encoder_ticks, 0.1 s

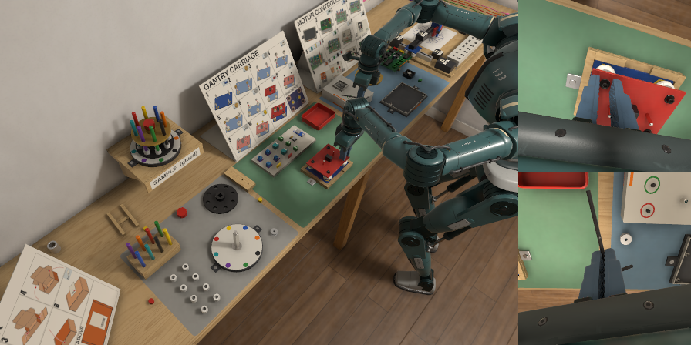R joints 94 15 -94 83 -85 87 -102, 483 -18 977, 0 0 -100, -18 -98 0, 3. L joints 92 45 -103 97 89 -79 32, 482 215 911, 1 1 -100, 36 93 2, 14. Torso joints 402. Base. Camera 457 1159 1946, 21 -59 -78, -94 -33 0
3120,2219,976,2998,1076,3039,892,3,3091,2555,880,3151,3060,1152,2407,14,402,0,0,2048

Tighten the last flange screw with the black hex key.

3115,2219,981,2998,1071,3042,892,0,3093,2555,875,3153,3059,1157,2739,14,403,0,0,2048
